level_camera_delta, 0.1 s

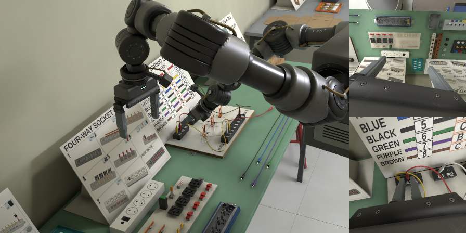R 0 918 1587, -63 71 32, 44 0 90, 15. L -116 568 984, 0 100 0, -62 0 -78, 110. Base. Camera 998, -2 49 87, 100 5 0

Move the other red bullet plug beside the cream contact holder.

R518472500500497497500 L500500500 B500500500
